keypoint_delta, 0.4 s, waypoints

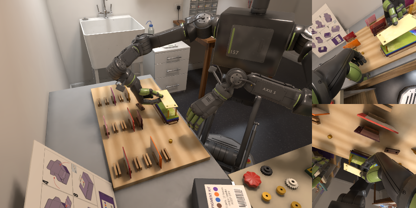R 19 503 737, 99 16 5, -16 99 3, 0, tips 15 40 124, 23 53 125, 6 53 125, -10 43 56, -22 42 51. L 162 529 615, -6 99 13, 91 0 41, 35, tips 15 -22 125, 21 -71 125, 4 -72 126, -12 -73 122, -27 -75 109. Base. Camera 618, 0 59 81, 100 0 0

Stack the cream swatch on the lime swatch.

R505511502501490501502491501t502511496i499495498m499494497r500499500l500500500 L501500500503500501494500497t500500500i500500500m500500499r500500500l500500500 B500500500
